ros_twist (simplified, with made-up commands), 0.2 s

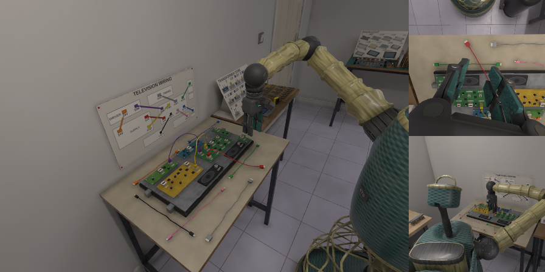R 564 -231 235, -1 0 -100, 68 73 0, 40. Base. Camera 584 549 718, 20 -81 -55, -98 -20 -7

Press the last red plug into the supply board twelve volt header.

twist: {linear: {x: -0.116, y: -0.035, z: -0.027}, angular: {x: 0.03, y: 0.00, z: 1.81}}
gripper: {position: 0.040}
cmd_vel: {linear: {x: 0.000, y: 0.000}, angular: {z: 0.00}}
